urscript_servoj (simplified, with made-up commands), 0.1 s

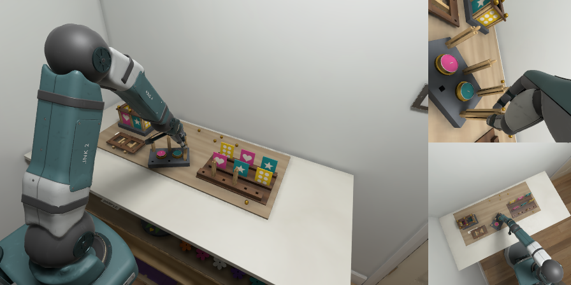R joints -12 23 122 -9 -35, 585 106 121, 26 -29 -92, 78 63 2, 2, tips 15 35 124, 16 58 125, 7 45 63. Torso joints 604. Base. Camera -7 -368 724, 69 39 -62, 52 -85 4
servoj([-0.2107, 0.4021, 2.1306, -0.1544, -0.6031])
rq_move(249)
set_thumb([0.015, 0.035, 0.124])
set_index([0.016, 0.058, 0.125])
set_middle([0.007, 0.045, 0.063])
set_torso([0.604])
set_base([0.000, 0.000, 0.0000])

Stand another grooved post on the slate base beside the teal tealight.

servoj([-0.2120, 0.4094, 2.1302, -0.1615, -0.6022])
rq_move(254)
set_thumb([0.016, 0.047, 0.121])
set_index([0.018, 0.047, 0.122])
set_middle([0.006, 0.045, 0.062])
set_base([0.000, 0.000, 0.0003])
